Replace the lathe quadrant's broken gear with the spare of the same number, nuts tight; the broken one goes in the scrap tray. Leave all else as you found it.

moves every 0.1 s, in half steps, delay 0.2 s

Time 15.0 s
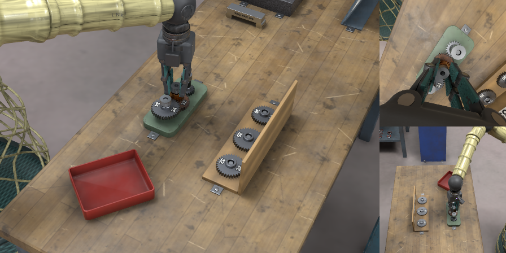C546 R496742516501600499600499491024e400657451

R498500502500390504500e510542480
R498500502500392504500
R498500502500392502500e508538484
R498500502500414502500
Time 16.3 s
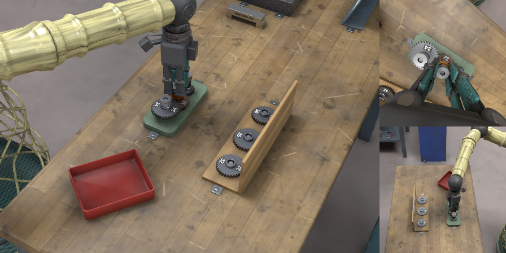C546 R496742515500600500523500597024e402671443

R500500502500502500510
hold
R498500504
hold
R500496502500514500500
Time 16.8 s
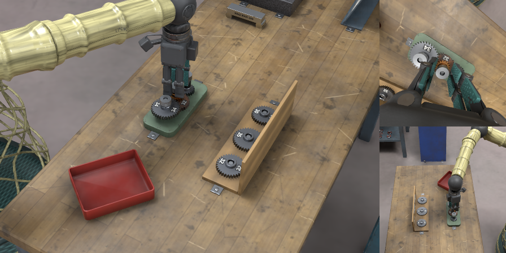C546 R496742515500600500524500597034e402671443

R500488500500554500500e496480508
R500480500500590500500e492464514
R500486500500606500500e492460518
R500494500500610500500e492460520
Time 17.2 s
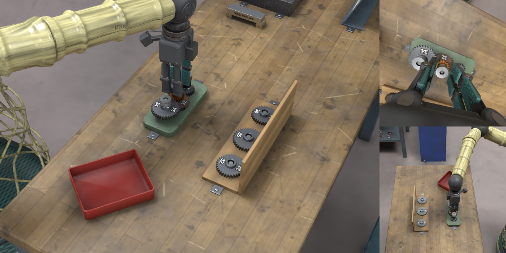C546 R496740516500600500549500587034e402669444

R500500500500610500500
R500498498500608500500e492460522
R498498500500608500500
R500500500500610500500e492460528
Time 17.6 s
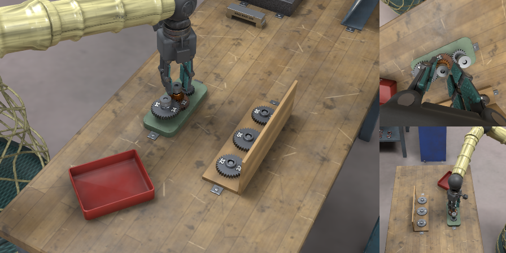C546 R496739516500600500597500525034e400660449

R500498500498610500500e492460530
R500498500498612500500
R500498500500614498500e492454538
R500498500500614498500
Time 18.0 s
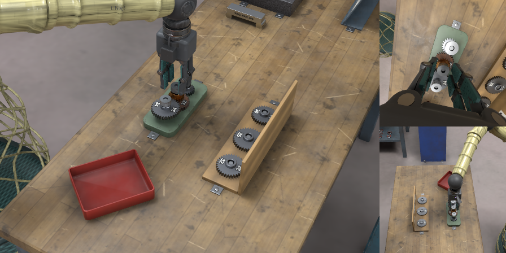C546 R496739516500600500585500447034e398651454

R500500498500614500500e492456546
R500500500500616500500
R500498500500620500500e492454556
R498498500498620500500
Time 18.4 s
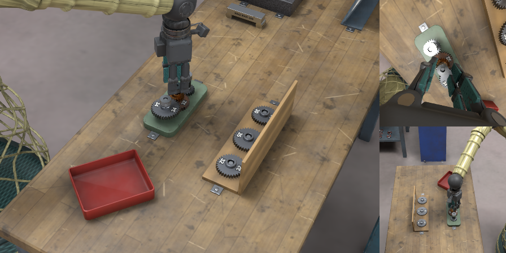C546 R496739516500600500516500401034e397641464

R498498500498620500500e492456566
R500498500498620498500
R500498498500620498500e492462574
R500498500500618498500
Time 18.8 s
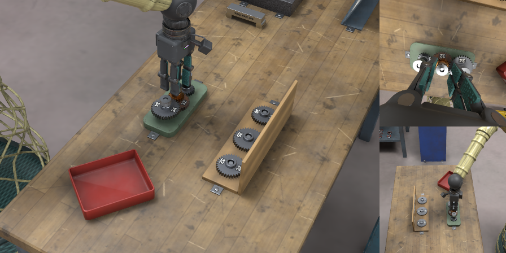C546 R496739516499600500433500426035e395631477

R500502500500618500500e497472582
R500514500500620500500
R500520500498606498500e505488576
R500512500498560498500e502496542
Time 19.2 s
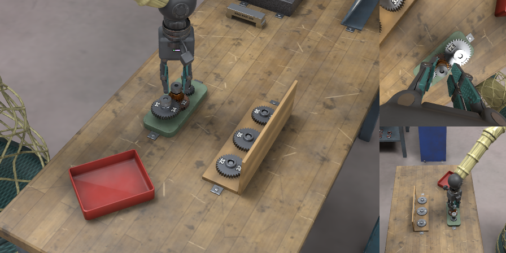C546 R496740516500600500400500506034e394624494

Re500498514
R500500498500502500500
R500500500
hold
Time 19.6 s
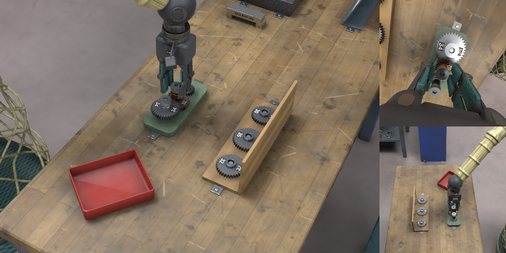C546 R496742515500600500409500543034e394622505

R500500500500498500485
hold
hold
hold
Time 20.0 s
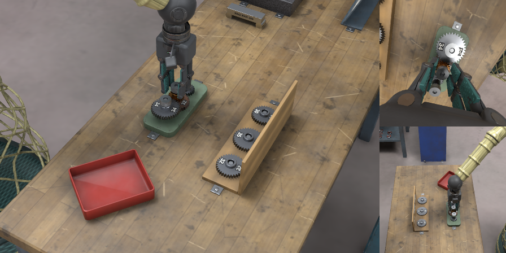C546 R496742516500600500409500542027e395622505

R500500500500488500500
R500500502500446500500
R500500502500408502490e502516428
R498500502502392502500
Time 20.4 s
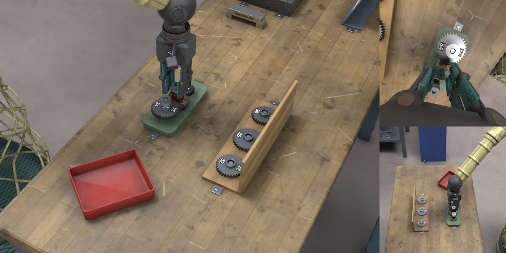C546 R496742515500600500406500535026e395622504

R498500502502390502500
R496500504502388502500e505536416
R496502504502388504500
R494502504502390504500e509542422
